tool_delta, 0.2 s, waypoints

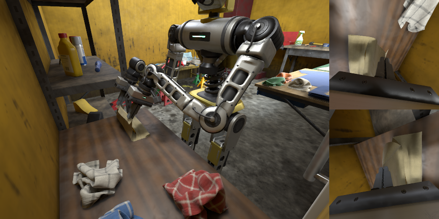R -232 328 709, -48 85 -21, 73 52 44, 2. L -152 330 580, -52 84 -15, -72 -52 -46, 2. Base. Camera 1269, -1 46 89, 100 2 0

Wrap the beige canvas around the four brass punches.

R501521485503500500502 L498479485497501501502 B500500500
